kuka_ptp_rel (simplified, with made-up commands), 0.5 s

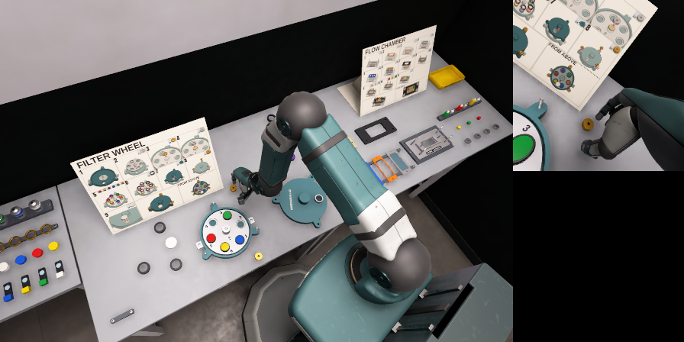R joints 3 65 117 -39 13, 529 -2 903, 3 14 -99, 97 -23 0, 28, tips 15 17 124, 15 76 125, 6 43 75. Torso joints 870. Base. Camera 178 338 1943, 31 -37 -88, -66 -75 9

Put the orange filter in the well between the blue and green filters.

PTP_REL {A1 6.15, A2 3.36, A3 -8.53, A4 2.57, A5 14.09}
